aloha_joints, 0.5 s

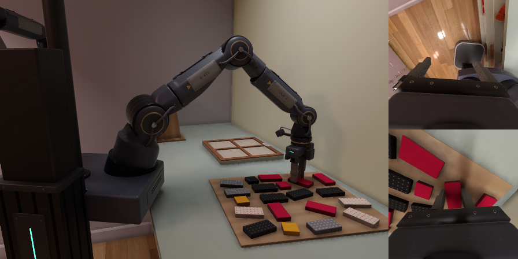R joints 55 40 -26 74 14 50 -129, 225 -693 30, 0 0 -100, 75 -66 0, 38. L joints 1 -4 3 106 -20 80 6, 341 286 314, 0 0 -100, 0 -100 0, 110. Torso joints 523. Base. Camera -722 -454 436, 96 13 -25, 14 -99 -1
[0.019, -0.077, 0.051, 1.842, -0.351, 1.400, 0.097, 1.00, 0.968, 0.697, -0.447, 1.298, 0.236, 0.867, -2.246, 0.35, 0.523, 0.000, 0.000, 0.000]

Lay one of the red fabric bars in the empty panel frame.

[0.019, -0.077, 0.052, 1.841, -0.351, 1.401, 0.097, 1.00, 0.855, 0.599, -0.487, 1.341, 0.186, 0.928, -2.117, 0.29, 0.522, 0.000, 0.000, 0.000]
